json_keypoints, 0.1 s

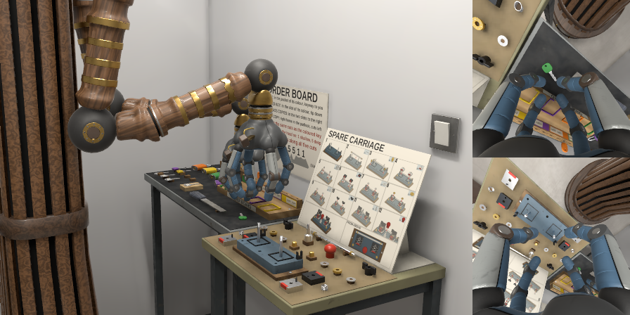R 374 -305 184, 0 0 -100, 10 100 0, 78, tips 0 -49 179, 49 0 179, 0 48 179, -48 0 179. L 499 5 75, 0 0 -100, -99 15 0, 39, tips 0 29 179, 29 0 179, 0 -29 179, -29 0 179. Base. Camera -354 -1538 598, 46 86 -23, 88 -47 0
{"right": {"points": [373.9, -304.7, 304.1, 369.2, -353.2, 184.0, 378.7, -256.0, 184.1], "thumb": [0.0, -48.9, 179.2], "index": [49.1, 0.2, 179.1], "middle": [0.4, 48.3, 179.2], "ring": [-48.3, -0.1, 179.0]}, "left": {"points": [498.9, 4.8, 195.0, 469.9, 9.3, 75.0, 527.9, 0.7, 75.1], "thumb": [0.0, 29.1, 178.6], "index": [29.0, 0.0, 178.9], "middle": [0.0, -29.1, 179.1], "ring": [-28.7, 0.0, 178.9]}, "base": [0.0, 0.0, 0.000]}

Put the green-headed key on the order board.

{"right": {"points": [373.7, -304.4, 304.0, 368.9, -353.4, 184.0, 378.5, -255.5, 184.0], "thumb": [0.0, -48.8, 179.1], "index": [49.0, 0.2, 179.2], "middle": [0.4, 48.6, 179.3], "ring": [-48.3, 0.0, 179.2]}, "left": {"points": [496.3, 1.6, 194.4, 467.2, 4.1, 74.4, 525.2, -0.4, 74.4], "thumb": [0.0, 29.2, 178.6], "index": [29.1, 0.0, 178.9], "middle": [0.0, -29.2, 179.1], "ring": [-28.8, 0.0, 178.8]}, "base": [0.0, -0.1, 0.000]}
